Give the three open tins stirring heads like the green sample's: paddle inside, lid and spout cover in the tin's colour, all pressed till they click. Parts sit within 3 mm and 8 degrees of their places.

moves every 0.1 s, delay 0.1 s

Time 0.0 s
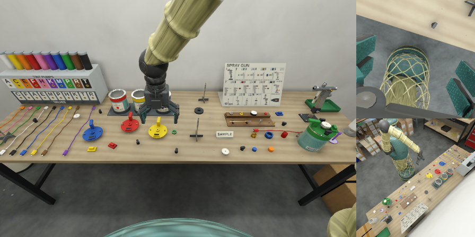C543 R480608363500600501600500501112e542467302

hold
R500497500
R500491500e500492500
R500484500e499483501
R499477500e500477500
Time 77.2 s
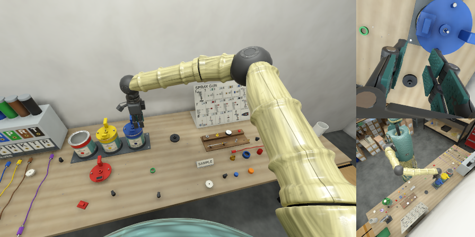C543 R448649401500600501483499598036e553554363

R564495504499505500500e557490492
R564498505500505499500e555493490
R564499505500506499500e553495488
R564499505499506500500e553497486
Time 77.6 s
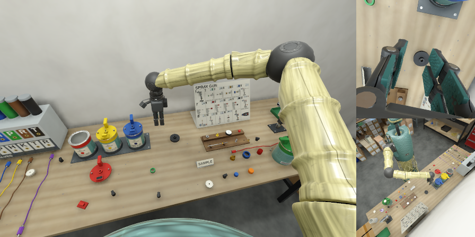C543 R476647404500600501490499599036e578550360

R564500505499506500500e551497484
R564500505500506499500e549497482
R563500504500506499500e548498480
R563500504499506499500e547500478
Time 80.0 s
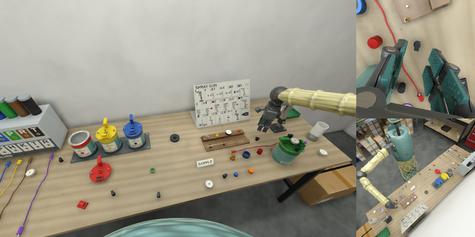C543 R628676415500600499542501591036e659567310

R501528500501502500500
R498514499
R498504499e501504499
Re501502499
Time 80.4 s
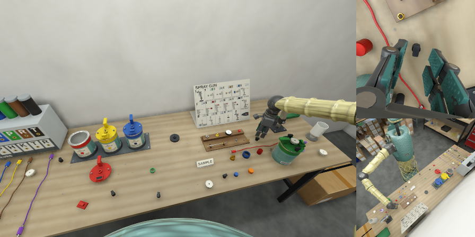C543 R629686416500600500545500590036e658571313

hold
hold
hold
R498499499
hold
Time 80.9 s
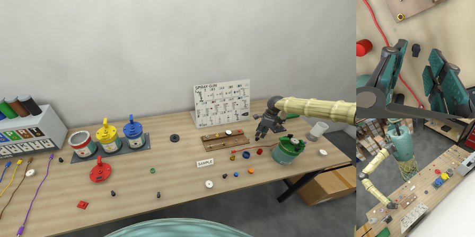C543 R629687416500600500545500590036e658572313

R498499500
hold
hold
hold
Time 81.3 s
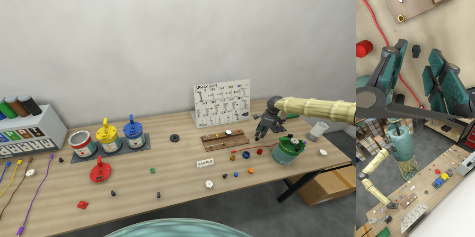C543 R629686416500600500545500590036e658572313

R500509500500496500492
R500518500500491499500
R500522500500492499500
R499520501500494500500e496512506
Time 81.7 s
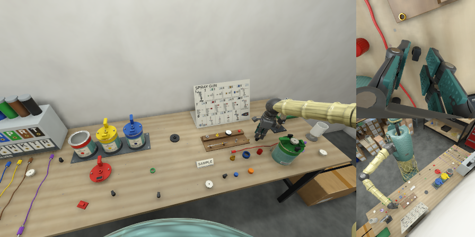C543 R629692416500600500537500593028e657573315

R499516500e498512503
R499511499
R499505499
R499501500
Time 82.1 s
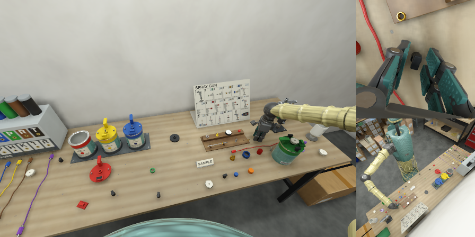C543 R629698416500600500534500594028e655577316

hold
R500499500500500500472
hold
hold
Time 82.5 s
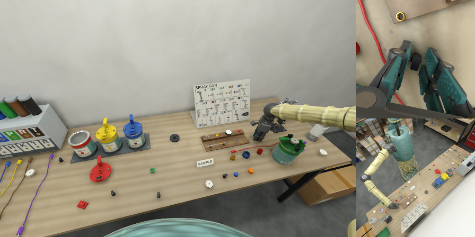C543 R629698416500600500534500594011e655578317

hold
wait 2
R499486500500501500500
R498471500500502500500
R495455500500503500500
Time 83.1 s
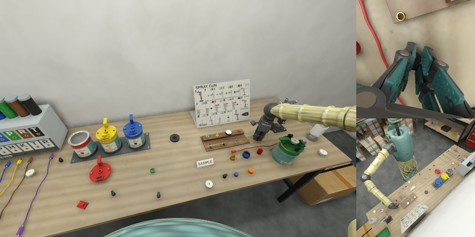C543 R629696416500600500534500594011e656576316

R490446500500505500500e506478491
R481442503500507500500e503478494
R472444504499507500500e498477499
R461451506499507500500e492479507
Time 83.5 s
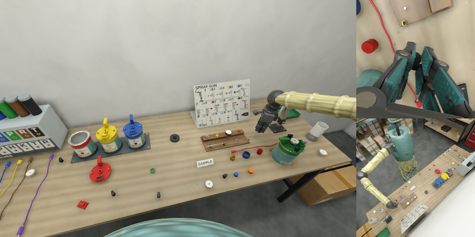C543 R625675416500600501541499591012e658567312

R452458507499508500500e487480513
R445468507499509500500e482483519
R441477508500509500500e478485523
R440486509500508500500e475489526
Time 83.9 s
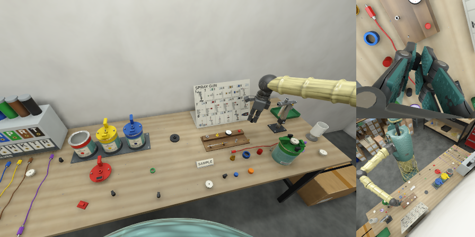C543 R605657419500600500552500586011e653558316

R442492508500508500500e473491527
R447497507500507500500e474494525
R450499506500507500500e475497523
R447500505500508500500e472496524
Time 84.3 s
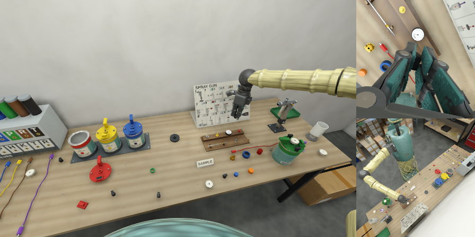C543 R581652423501600500562500579011e642554327

R441500505500509501500e467494526
R436499505500509501500e464496527
R436499504500509500500e462497526
R437499502501510500500e461497525
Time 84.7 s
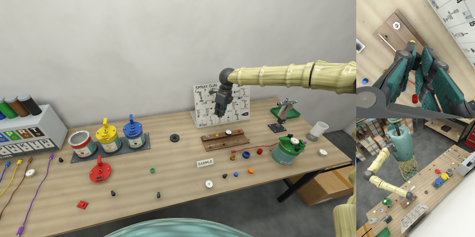C543 R556653425500600499571500570011e628552339

R436499500501510500500e460496523
R436500498500510500500e458497522
R436501497500509500500e457499521
R437500496500509501500e457499519
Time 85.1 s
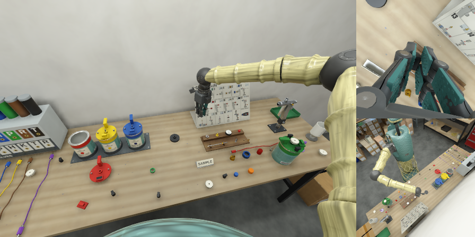C543 R529652425501600500581499559011e610550349

R436499494500509501500e456498517
R437499493501509500500e455498515
R439500492501509500500e456499513
R446500492500508501500e460498510
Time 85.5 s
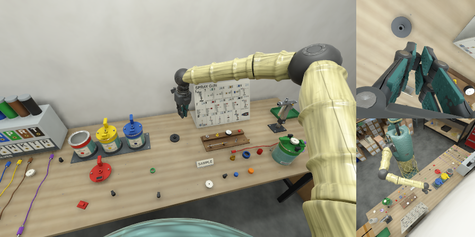C543 R498653422501600500589499546011e586550358

R452500492500506501500e464500508
R450500491500506500500e460502508
R444501490500507500500e456503507
R439501489500507500500e451503506
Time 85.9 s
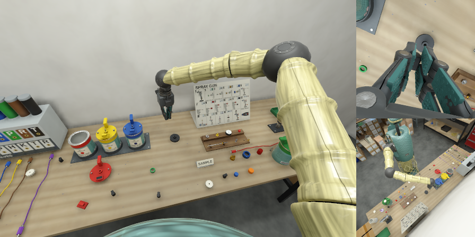C543 R479653419501600500593500537011e573550361

R438503489501507500500e451505504
R441505489501507500500e450508503
R447507490500506501500e455509501
R461509493500504501500e466509500
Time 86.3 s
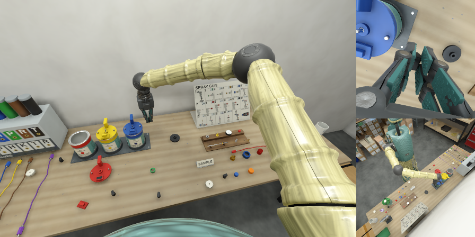C543 R450655414501600500597499526011e547553363

R475510495501503501500e478508500
R489507498
hold
R500499500500500500500
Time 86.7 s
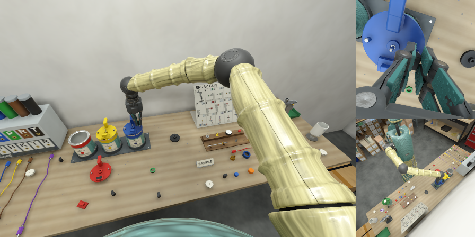C543 R440658412500600500597500523011e541555363

hold
R500500500
R501500501
R502501502
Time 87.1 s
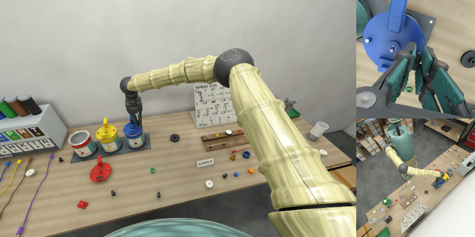C543 R440658412500600500597500523011e540555363

R502503501
R501505500
R500505500
R499505500
